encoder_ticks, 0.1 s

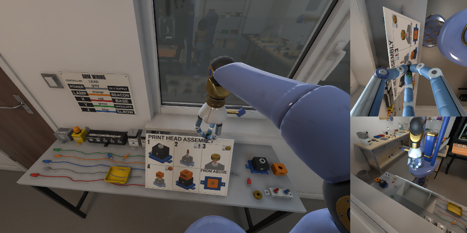R joints 33 6 64 95 -5 82 -132, 397 172 369, 1 0 -100, -96 27 -1, 8, tips 0 -10 146, 10 6 146, -12 7 146. Torso joints 512. Base. Camera 20 178 766, 72 24 -65, 32 -95 0
2421,2111,2781,3130,1988,2985,542,8,0,-10,146,10,6,146,-12,7,146,512,0,0,2048

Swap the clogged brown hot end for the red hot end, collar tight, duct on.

2340,2156,2833,3109,1949,2993,676,0,0,-2,142,0,0,140,-1,1,140,512,0,0,2048
